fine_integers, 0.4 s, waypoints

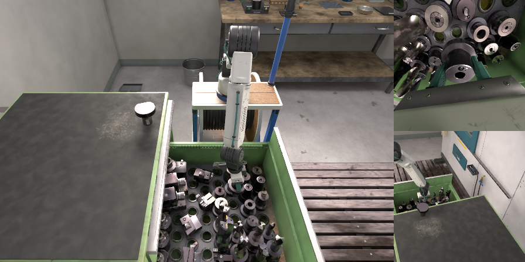R 780 -36 212, -1 22 -98, -100 0 1, 55. Camera 1404 -226 1185, -71 0 -71, 0 100 0
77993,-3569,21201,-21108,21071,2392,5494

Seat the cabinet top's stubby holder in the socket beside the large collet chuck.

77826,-3512,11857,-20591,21450,2436,4500
